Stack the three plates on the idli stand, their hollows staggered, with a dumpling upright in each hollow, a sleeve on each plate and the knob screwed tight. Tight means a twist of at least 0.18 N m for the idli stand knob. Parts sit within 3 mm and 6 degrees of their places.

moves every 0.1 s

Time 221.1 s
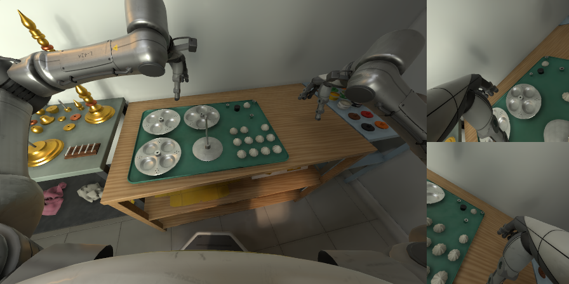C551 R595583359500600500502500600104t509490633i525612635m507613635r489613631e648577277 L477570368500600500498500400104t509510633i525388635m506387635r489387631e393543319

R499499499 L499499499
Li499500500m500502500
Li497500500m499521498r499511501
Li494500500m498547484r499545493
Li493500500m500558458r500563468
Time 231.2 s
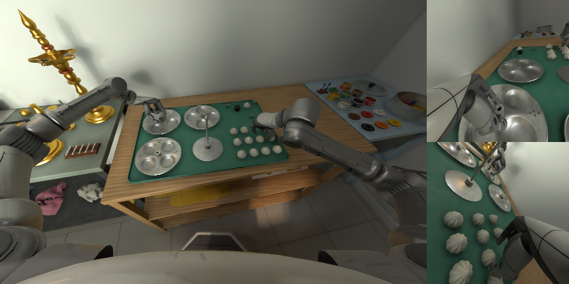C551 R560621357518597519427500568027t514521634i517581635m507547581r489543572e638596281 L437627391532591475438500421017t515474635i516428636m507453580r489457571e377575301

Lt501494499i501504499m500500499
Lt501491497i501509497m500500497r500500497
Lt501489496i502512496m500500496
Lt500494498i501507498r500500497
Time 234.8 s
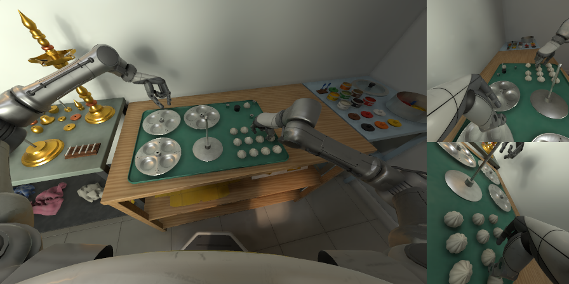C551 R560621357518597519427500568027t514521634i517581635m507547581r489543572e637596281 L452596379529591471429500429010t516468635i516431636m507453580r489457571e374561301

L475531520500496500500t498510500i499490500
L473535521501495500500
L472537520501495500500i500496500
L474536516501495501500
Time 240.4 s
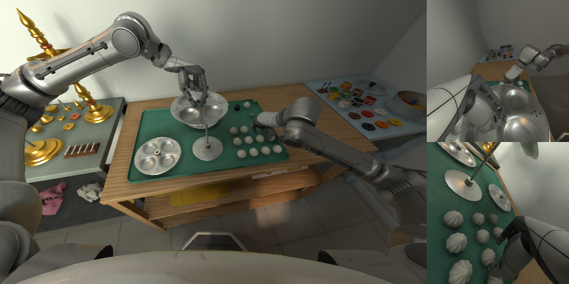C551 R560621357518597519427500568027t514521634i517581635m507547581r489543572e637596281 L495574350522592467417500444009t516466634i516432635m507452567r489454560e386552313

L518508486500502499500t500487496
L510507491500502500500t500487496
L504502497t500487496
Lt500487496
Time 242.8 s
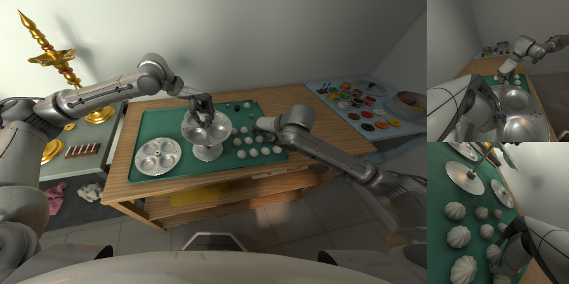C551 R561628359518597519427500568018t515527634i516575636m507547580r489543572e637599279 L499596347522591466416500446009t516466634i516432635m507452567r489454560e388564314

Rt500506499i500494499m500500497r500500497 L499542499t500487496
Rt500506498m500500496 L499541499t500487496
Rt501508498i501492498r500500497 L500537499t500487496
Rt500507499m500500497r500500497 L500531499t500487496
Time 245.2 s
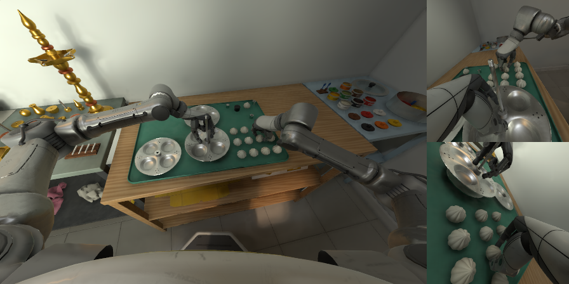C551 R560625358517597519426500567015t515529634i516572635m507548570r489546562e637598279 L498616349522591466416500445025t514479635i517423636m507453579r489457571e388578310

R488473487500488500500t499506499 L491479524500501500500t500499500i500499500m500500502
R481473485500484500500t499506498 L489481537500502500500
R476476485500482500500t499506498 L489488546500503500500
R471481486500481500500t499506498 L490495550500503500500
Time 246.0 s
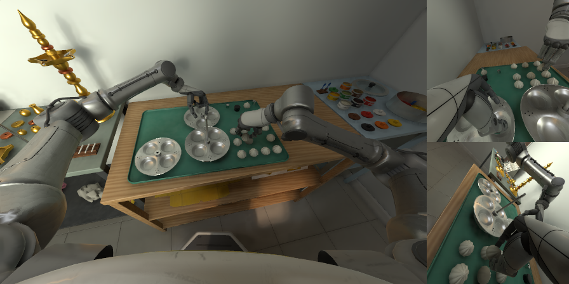C551 R538611346506597525402500522015t515529634i516572635m507548570r489546562e635588291 L490614386520591464412500452024t514477635i517422636m507453580r489457571e404571322

R464497487500481500500t498507498 L494517543501502500500
R464499487500481500500t498507498 L495517536501502501500
R464500487500480500500t498507498 L497514527501502501500
R465502488499481501500t498507499 L498510517
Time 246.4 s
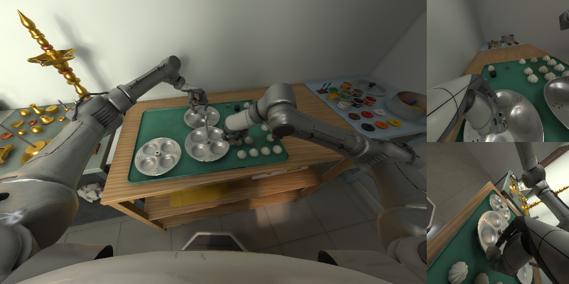C551 R523611341499597526400501494014t515530634i516572636m507548570r489546562e626587300 L489620400519591463411500455024t514477635i517422636m507453580r489457571e419572328

R467505489499482501500t498507499 L498507510
R472506491500485501500t498507499
R478506493500488500500t498507498
R485505495500491500500t498507498
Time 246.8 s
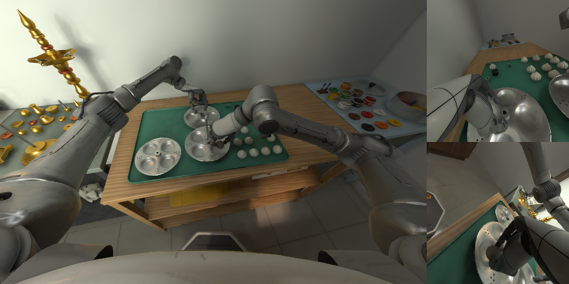C551 R512614338494597525403500474014t515530634i516572636m507548570r489546562e618588307 L488622402519591464411500455024t514477635i517422636m507453580r489457571e424572330

R491504497500494500500t498507498i501492498
Rt498506498
Rt497506498
Rt497507498i501493498
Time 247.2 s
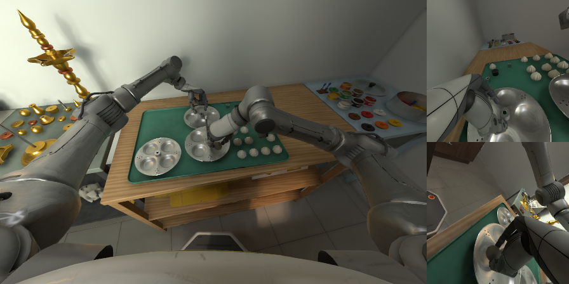C551 R510615338493597525404500471014t515529634i516572635m507548570r489546562e616589308 L488622402518591464411500455024t514477635i517422636m507453580r489457571e423572330

Rt497507498
Rt497507499
R500503499t497507499
R500507499t497507499
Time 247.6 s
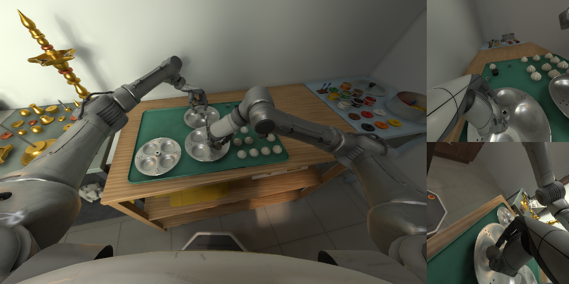C551 R510616338493597525404500471014t515529634i516571635m507548570r489546562e616589308 L488622402518591464411500455024t514477635i517422636m507453580r489457571e423572330

R500508499t497508498
R500506499t498506498i501495499
R500503499t499502500i500498500
R500502499t500499500i500501500
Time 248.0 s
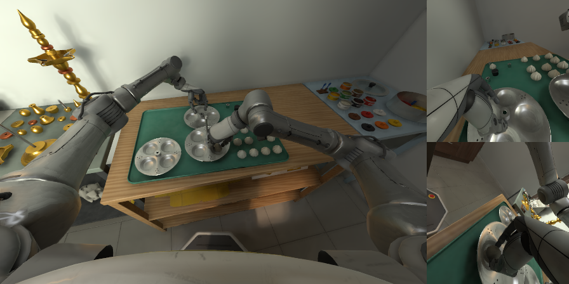C551 R510618338493597525404500471015t515529634i516572635m507548570r489546562e616591307 L488622402518591464411500455024t514477635i517422636m507453580r489457571e423572330

hold
Rt500499500i500501500
Rt500499500
Rt500497500i500503500
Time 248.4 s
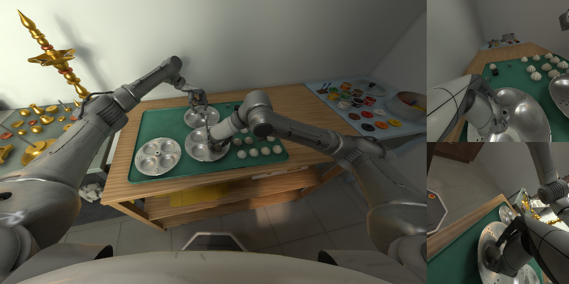C551 R511618338493597525404500471018t515527634i516574636m507548570r489546562e616591307 L488622402518591464411500455024t514477635i517422636m507453580r489457571e423572330

hold
R500496499t500498500
R500489499t500498500i500501500m500499504r500499504
R503482501499502500500t500498500i500502500m500500506r500499506
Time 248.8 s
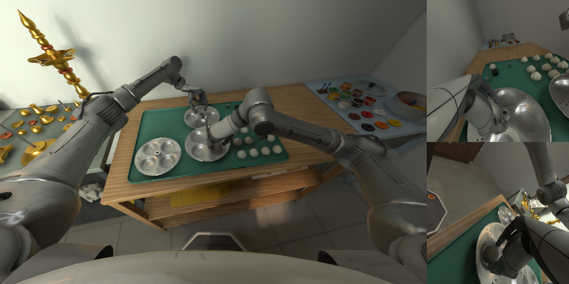C551 R511616338493597524404500471021t514524634i516576635m507547572r489545564e616590307 L488622402518591464411500455024t514477635i517422636m507453580r489457571e423572330

R508475506496507499500t500496500i500504500m500500507r500499506e502487505
R514475512493511499500i500504500m500500506r500499505
R518480518490515498500m500500504
R521487521489517498500m500500503r500499502
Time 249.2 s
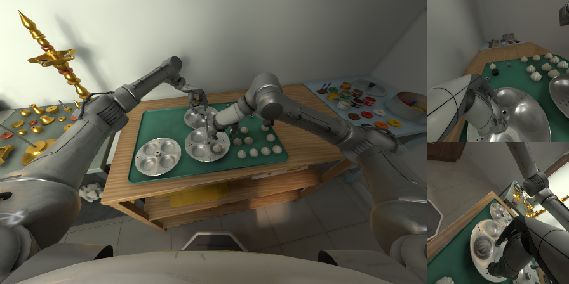C551 R517608344498599514401500488027t514521634i516581635m507547579r489544570e618584309 L488622402518591464411500455024t514477635i517422636m507453580r489457571e423572330

R522491523489517499500r500500501
R524496523489517500500r500500501
R524499524489517500500
R523503524489517501500
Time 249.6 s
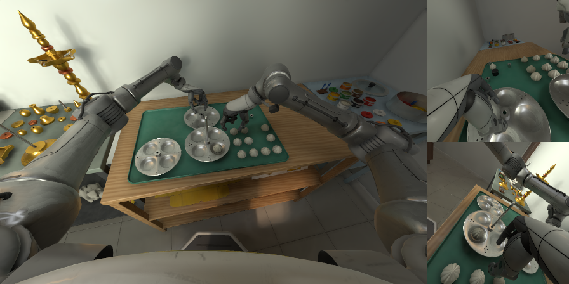C551 R527607353500600498401500512027t514521634i516581635m507547580r489543571e622580308 L488622402518591464411500455024t514477635i517422636m507453580r489457571e423572330

R522506524490517502500
R521509524490517502500
R520512524490517502500
R520514523490518503500
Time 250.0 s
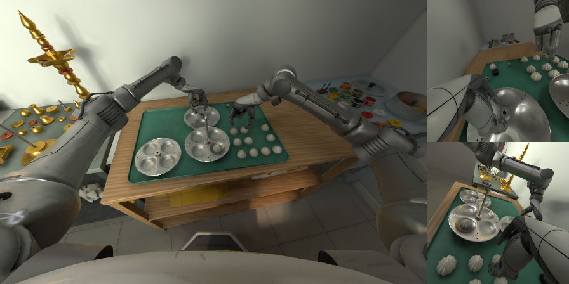C551 R535611363494598483407500536027t514521634i516581635m507547580r489543571e624581306 L488622402518591464411500455024t514477635i517422636m507453580r489457571e423572330

R520515522491518504500
R520516521491517505500
R519516520491517506500
R517516518492516505500
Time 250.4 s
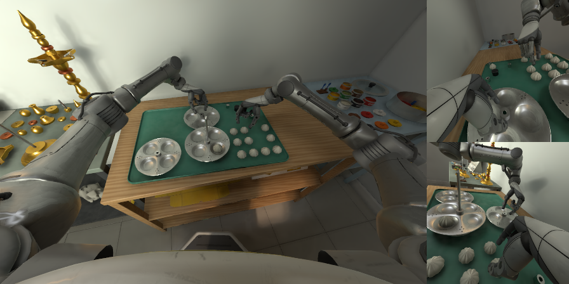C551 R543618371481594473418500558027t514521634i516581635m507547580r489543571e625585303 L488622402518591464411500455024t514477635i517422636m507453580r489457571e423572330

R515513515494513505500
R512510511496510504500
R508507507498507502500
R504503504499504501500
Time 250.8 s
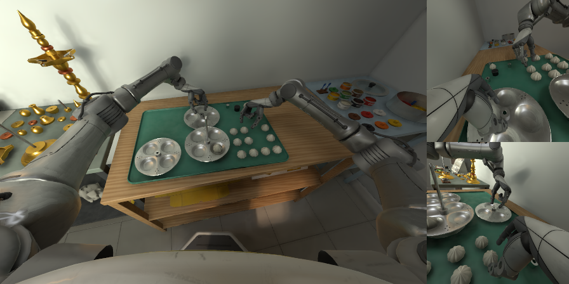C551 R547622376473591470427500568027t514521634i516581635m507547580r489543571e626588300 L488622402518591464411500455024t514477635i517422636m507453580r489457571e423572330

hold
hold
hold
R498503498
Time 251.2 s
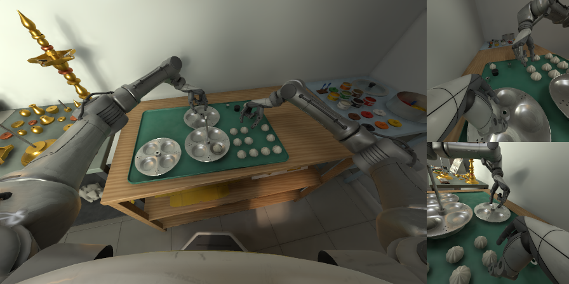C551 R547622376472591470427500568027t514521634i516581635m507547580r489543571e626588300 L488622402518591464411500455024t514477635i517422636m507453580r489457571e423572330

R496507497
R495512495
R495513494
R496511495
